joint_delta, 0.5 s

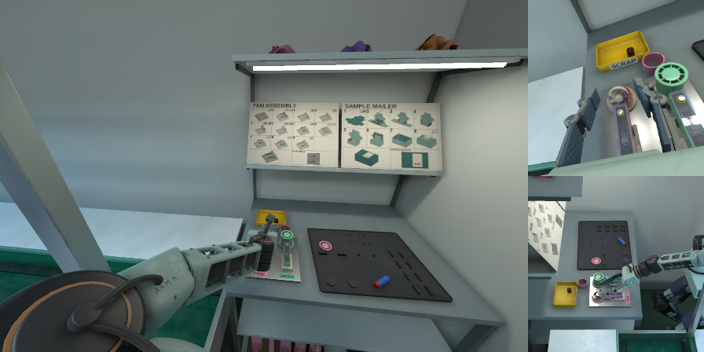R joints -88 51 -78 135 -30 -26 83, 568 118 92, 83 -6 -55, -10 -99 -5, 62. Torso joints 235. Camera 12 133 605, 91 -3 -42, -3 -100 0

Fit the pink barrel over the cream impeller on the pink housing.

R503514508503515491500500
